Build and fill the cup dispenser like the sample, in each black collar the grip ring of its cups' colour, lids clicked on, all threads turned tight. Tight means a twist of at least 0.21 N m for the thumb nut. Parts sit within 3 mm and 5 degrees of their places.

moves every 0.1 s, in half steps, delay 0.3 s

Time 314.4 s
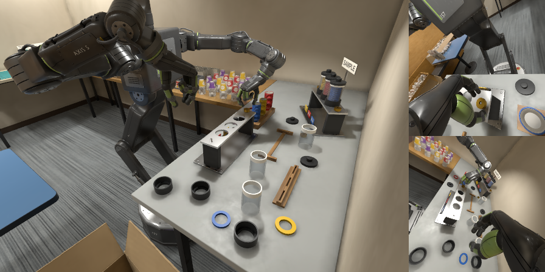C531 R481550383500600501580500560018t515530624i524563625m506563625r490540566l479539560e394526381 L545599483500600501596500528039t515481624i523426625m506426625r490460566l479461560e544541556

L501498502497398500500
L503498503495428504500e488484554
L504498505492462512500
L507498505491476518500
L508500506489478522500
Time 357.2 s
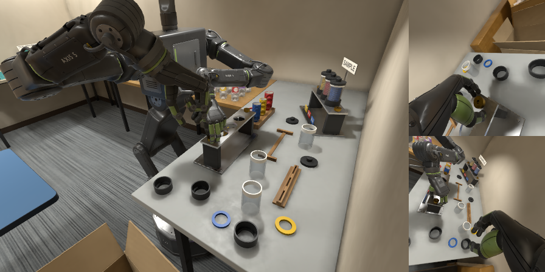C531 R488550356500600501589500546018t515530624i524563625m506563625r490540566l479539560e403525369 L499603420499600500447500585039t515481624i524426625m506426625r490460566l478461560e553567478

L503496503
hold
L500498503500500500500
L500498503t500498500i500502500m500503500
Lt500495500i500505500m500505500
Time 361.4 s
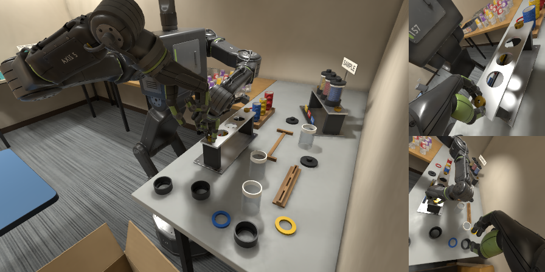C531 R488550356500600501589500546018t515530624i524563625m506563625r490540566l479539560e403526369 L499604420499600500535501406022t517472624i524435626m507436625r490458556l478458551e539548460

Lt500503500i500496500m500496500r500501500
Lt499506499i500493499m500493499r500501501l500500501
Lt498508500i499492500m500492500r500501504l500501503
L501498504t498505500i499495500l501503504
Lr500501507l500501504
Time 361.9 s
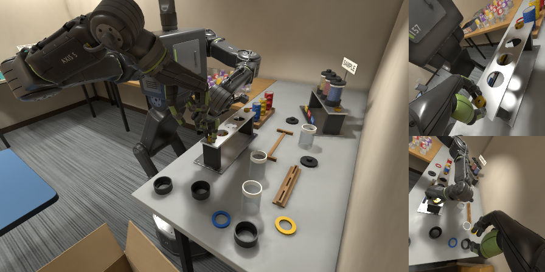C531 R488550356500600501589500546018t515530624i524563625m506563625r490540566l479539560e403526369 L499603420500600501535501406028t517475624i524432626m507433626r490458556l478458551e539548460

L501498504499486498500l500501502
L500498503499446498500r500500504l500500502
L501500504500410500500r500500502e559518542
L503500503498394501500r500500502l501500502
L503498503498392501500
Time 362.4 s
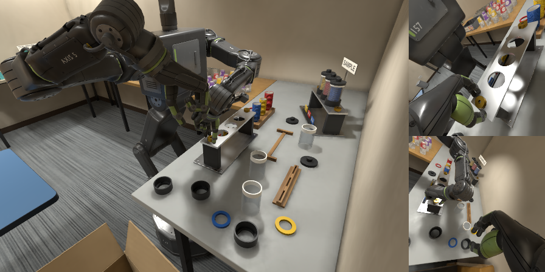C531 R488550356500600501589500546018t515530624i524563625m506563625r490540566l479539560e403525369 L498603420501600500550500414040t515481624i523426625m507426625r490460564l478460556e542549463

L500496503498392501500l500500502e570510569
L498496501498392501500l500500502
L501496502500394500500
L500498503498400501500
L500498503498408501500e535468542
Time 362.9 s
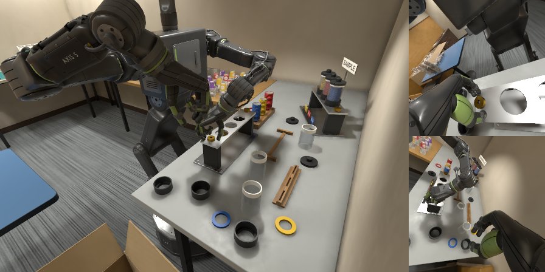C531 R488550356500600501589500546018t515530624i524563625m506563625r490540566l479539560e403526369 L499603420501600500600499496040t515481624i523426625m507426625r490460566l478461558e561552480

L498498504498416501500e523482531
L498498504498420501500e511510522
L498498504498420501500e499536514
L500498503500414500500
L501500502500408500500e476548484
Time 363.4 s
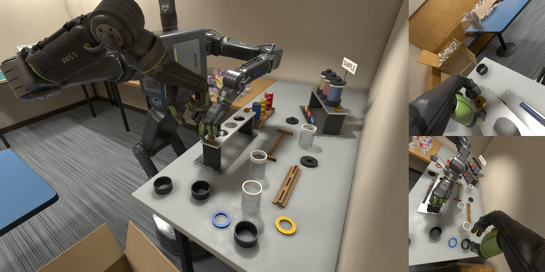C531 R488550356500600501589500546018t515530624i524563625m506563625r490540566l479539560e403526369 L499604421501600500570500571040t515481624i523426625m507426625r490460566l479461559e569550492

L500498500500400500500
L498498501500394500500
L498498501499390498500
L500500503500392497500e420538429
L498498504500402497500
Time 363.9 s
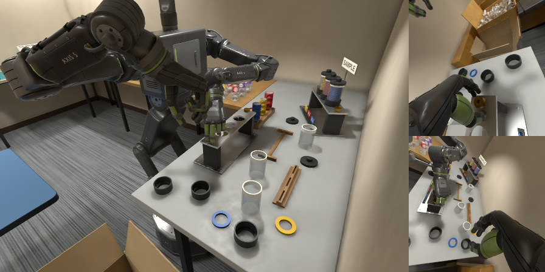C531 R488550356500600501589500546018t515530624i524563625m506563625r490540566l479539560e403526369 L499603421499600500500500600040t515481624i523426625m507426625r490460566l479461559e565560490

L498498504502416499500e442482436
L500498503502436499500e469436440
L503498503500466497500
L501498504e493482488
hold
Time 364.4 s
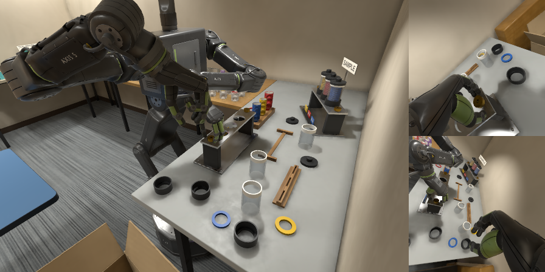C531 R488550356500600501589500546018t515530624i524563625m506563625r490540566l479539560e403526369 L498603421499600499423500563040t515481624i523426625m507426625r490460566l479461559e548566473

hold
Lt500495500i500505500m500505500
hold
Lt500495500i500505500m500506500
Lt500496500i500505500m500506500
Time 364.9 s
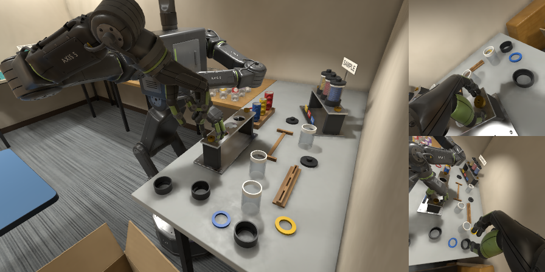C531 R488550356500600500589500546018t515530624i524563625m506563625r490540566l479539560e403525369 L499603421500600500417500556038t515480624i523427625m507427626r490460566l479461559e547560469

Lt500496500i500505500m500506500
Lt500496500i500505500m500503500
Lt500496500i500500499m500500499
Lt500496499i500503499m499504498
Lt501489497i499506498m499507497r500500498l500500498
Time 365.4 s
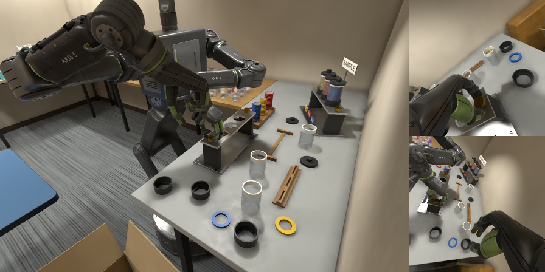C531 R488550356500600501589500546018t515530624i524563625m506563625r490540566l479539560e403525369 L499603421500600500417500557025t515474625i524434626m507434626r490460566l479461559e547560469

Lt501483494i499511497m499511496r500500497
L500498503500518500500t501482494i498511497m500511496l501500497
L500498503500554500500m500511496r500500497
L500496503500586500500r500500497l501499498e557496549
L500496503501600502500t501482495l500499498e567514572
L501498502500606500500r500500497l500500498
L500496503500608500500l500500498
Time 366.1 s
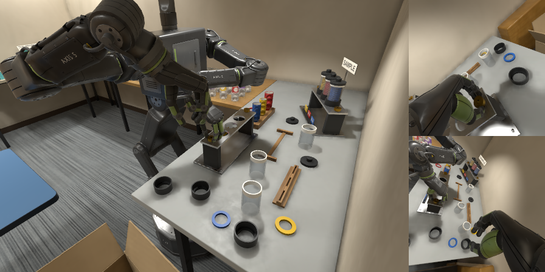C531 R488550356500600501589500546018t515530624i524563625m506563625r490540566l479539560e403525369 L499604421500600500436500577022t515472624i523435625m506435625r490460562l479461556e554558475

L500496503498606501500m500509497r500500497l500499498
L498496501500598503500
L498496501498592501500
L500496500498582501500r499499499l500499498
L500496500498578501500
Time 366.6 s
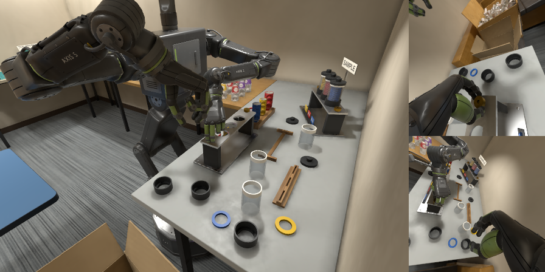C531 R488550356500600501589500546018t515530624i524563625m506563625r490540566l479539560e403526369 L499604421501600501518499598022t516472624i523435625m506435625r491460559l479460553e567554489

L498496501500576500500
L498496501500578500500r500499499
L498496501500588500500e468536462
L500496503500602500500t499481494r500499499
L500496503500608500500
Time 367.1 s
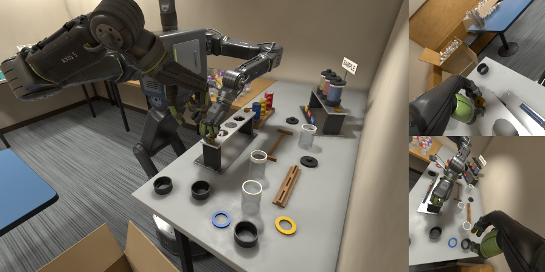C531 R488550356500600501589500546018t515530624i524563625m506563625r490540566l479539560e403526369 L499604421501600500585499552022t516472624i523435625m506436625r490459557l478458551e568548488

L497496503500610500500
L497496503502610499500
L498496504502610499500e419480424
L498496504502610499500
L498496504500606497500t497481494r500499499
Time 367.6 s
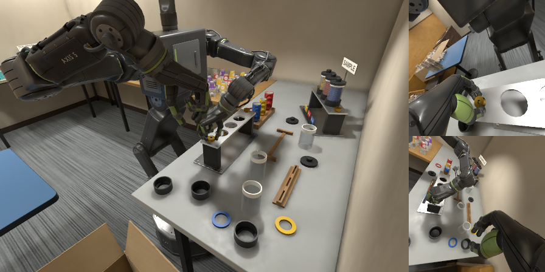C531 R488550356500600501589500546018t515530624i524563625m506563625r490540566l479539560e403526369 L499604421500600499592500461022t517472624i523435625m506436625r490458556l478458551e553553472

L498494504500570497500
L498494504502528499500
L498496504
hold
Lt498485495i499508498m500507497
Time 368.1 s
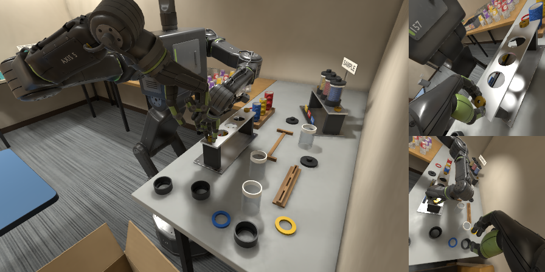C531 R488550356500600501589500546018t515530624i524563625m506563625r490540566l479539560e403525369 L499604420500600500536500407022t516472624i523435625m506436625r490457556l478458551e539549461

Lt499494498i500503499m500503499
Lt500501500i500499500m500499500
Lt500503500i500497500m500497500
Lt500504500i499495500m500495500
Lt500508500i500491500m500491500r500501502l500501501
Lt499506500i500494500m500493500r500502506l501502505
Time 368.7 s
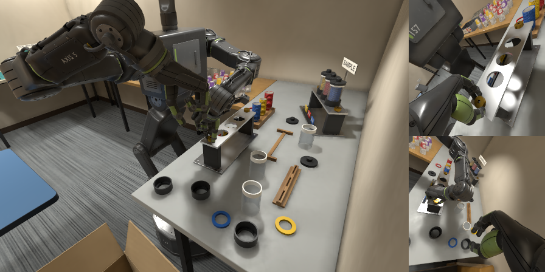C531 R488550356500600501589500546018t515530624i524563625m506563625r490540566l479539560e403525369 L499603420499600500535501406026t516474624i524433625m506434626r490457556l478458551e539549461

Lt499503500r500501505l500502504
L501498504499494498500r500501507l501502506
L500498503499460498500l500501504e523502515
L500498503500418500500r500501504l500500504
L503498503500396500500r500500502l500500502e569516552
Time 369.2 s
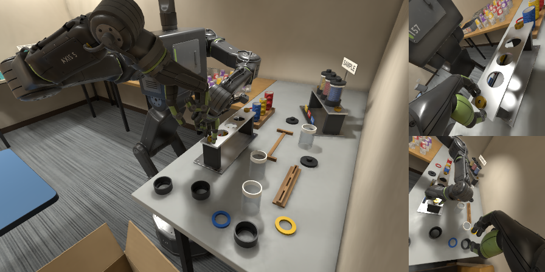C531 R488550356500600501589500546018t515530624i524563625m506563625r490540566l479539560e403525369 L499603421500600500536500407040t515481624i524426625m506426626r490459561l478460555e539549461

L503498503500390500500
L501498504498392501500r500500501e572512568
L500498503498392501500
L500496503498394501500
L500498503498398501500e550482560
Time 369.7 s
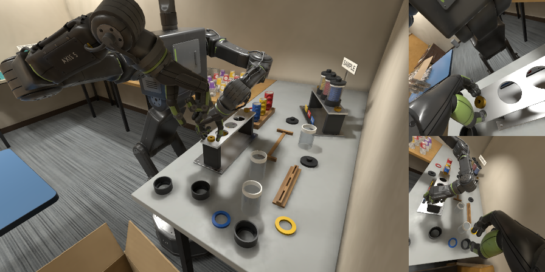C531 R488550356500600501589500546018t515530624i524563625m506563625r490540566l479539560e403525369 L499603421501600500595499470039t515480624i524426625m506426626r490460566l478461559e557552475

L500498503498406501500
L498496504498414501500e524480532
L498498504498418501500e513508525
L498498504500420500500e503528516
L500500503500416500500e491544505
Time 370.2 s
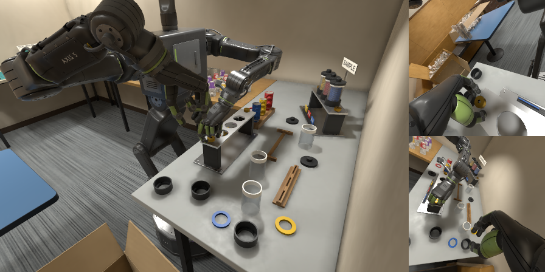C531 R488550356500600501589500546018t515530624i524563625m506563625r490540566l479539560e403526369 L499603421501600500587499550039t515480624i524426625m506426626r490460566l479461559e568549488

L500498500500408500500
L498500501500402500500
L498498501499396498500
L498498501499392498500
L500498503499392498500
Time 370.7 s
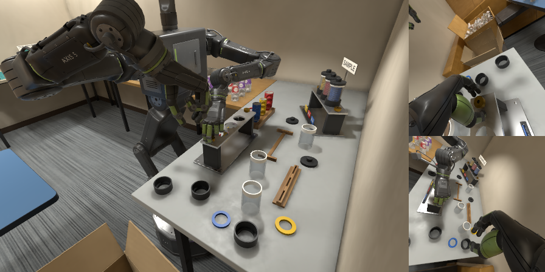C531 R488550356500600501589500546018t515530624i524563625m506563625r490540566l479539560e403525369 L499603421500600501525499597039t515480624i524426625m506426626r490460566l479461559e568556492

L500500503500398497500
L498500504502412499500e435502437
L498498504502428499500e462442435
L501500504502456499500e481440456
L503500503
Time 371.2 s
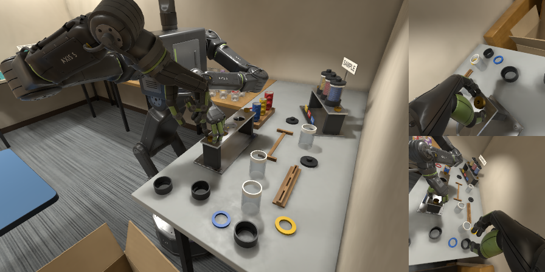C531 R488550356500600501589500546018t515530624i524563625m506563625r490540566l479539560e403525369 L498603420499600499430500571039t515480624i524426625m506426626r490460566l479461559e549568475

hold
hold
hold
hold
Lt500495500i500505500m500505500
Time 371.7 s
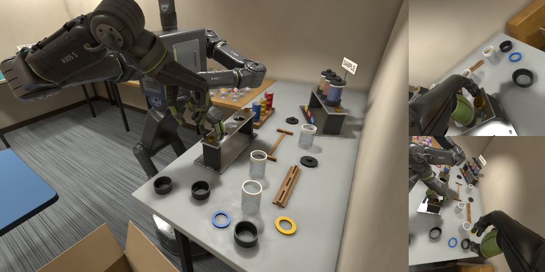C531 R488550356500600501589500546018t515530624i524563625m506563625r490540566l479539560e403525369 L499604421500600500417500556039t515480624i524426625m506426626r490460566l479461559e547560469

hold
Li500505500m500505500
Lt500497500i500505500m500506500
Lt500497500i500505500m500506500
Lt500497500i500505500m500506500
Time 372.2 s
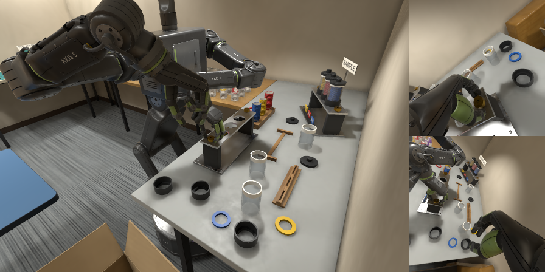C531 R488550356500600501589500546018t515530624i524563625m506563625r490540566l479539560e403525369 L499604421500600500417500556030t515476624i524431625m506430626r490460566l479461559e547560469

Lt500496500i500499500m500500499
Lt500497499i500502499m500503498
L498500504t501490497i499506498m500507497r500500498l500500498
Lt501483495i499511497m499511496r500500497l501500497
L500498503500508500500t502482495m499511496
L500498503500542500500r500500497l501499497
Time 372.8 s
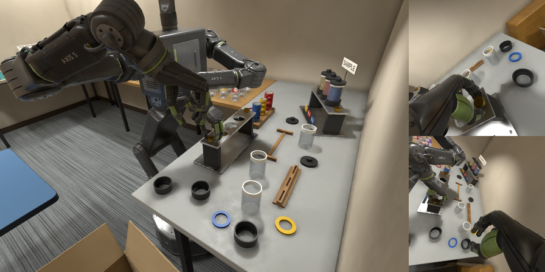C531 R488550356500600501589500546018t515530624i524563625m506563625r490540566l479539560e403525369 L499604421500600500417500556024t515473624i524434625m507434625r490460566l478461559e547560469

L500498503500578500500r500500497e553498545
L500498503500600500500l500500498e563514567
L500498503500608500500t501483495r500500497l500500498
L500498503498608501500
L498498501498606501500t500483495r500499497l500499498
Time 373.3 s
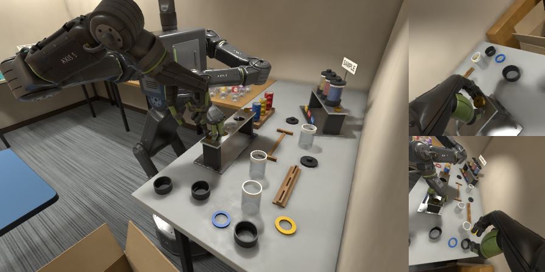C531 R488550356500600501589500546018t515530624i524563625m506563625r490540566l479539560e403525369 L499604421500600501446499584021t516472624i524436625m506436625r490460561l479460555e553559474

L498496501498598501500e538452539
L500496503500592500500
L498496501498584501500t499482495r499499498l500499499
L500496500498580501500
L498496501498576501500
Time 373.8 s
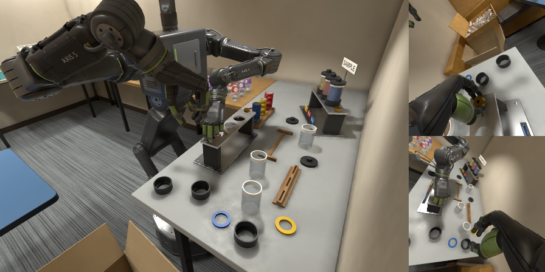C531 R488550356500600501589500546018t515530624i524563625m506563625r490540566l479539560e403526369 L499604421501600501538499592021t516472624i524436625m506436625r490459558l479460552e568552490

L498496501500576500500m500508497r500498499l500499499
L500496500500584500500e473544471
L498498501500598500500
L498498501500606500500
L497496503500612500500
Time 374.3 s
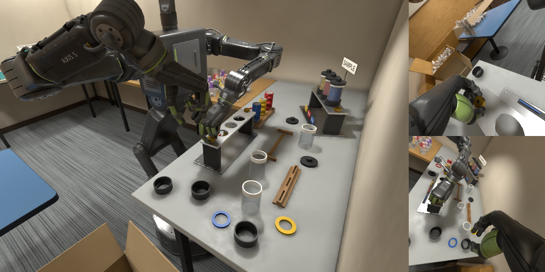C531 R488550356500600500589500546018t515530624i524563625m506563625r490540566l479539560e403525369 L499604421501600500594499535021t516472624i524436625m506436625r490457556l478458551e567550487

L497496503500612500500e426494421
L497496503502610499500
L497496503502610499500e416476427
L495496504502608499500
L497496505500582497500t498483494i498510497
